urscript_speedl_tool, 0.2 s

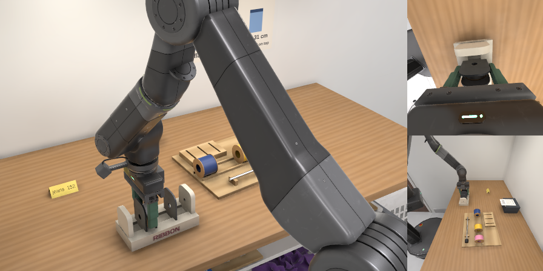R -128 681 849, 0 100 0, -53 0 85, 65. Camera 737, 0 49 87, 100 -1 0

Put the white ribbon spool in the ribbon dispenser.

speedl(in_tool([0.000, 0.000, -0.002, 0.00, 0.00, 0.00]), a=5)
rq_move(105)
